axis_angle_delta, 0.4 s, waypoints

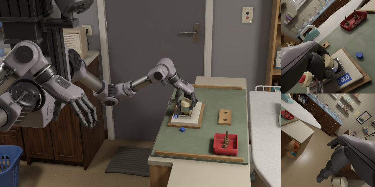R 305 -370 416, 0 0 -100, 100 0 0, 96, tips 15 -12 123, 26 105 124, 5 106 125, -16 106 122, -40 102 103. L 535 441 92, 0 2 -100, -100 2 0, 42, tips 15 -16 124, 23 -73 125, 5 -73 125, -12 -43 55, -28 -40 50. Base. Camera 728 -1313 927, -21 89 -40, 98 21 -4

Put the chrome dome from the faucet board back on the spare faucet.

left position: 0.1 0.0 -1.4; gripper: 2.7; thumb: 0.2 -2.1 -0.4; index: -0.1 1.1 -0.2; middle: 0.0 1.1 -0.3; ring: 0.0 0.0 0.0; little: 0.0 0.0 0.0
base: 0.0 0.0 0.0
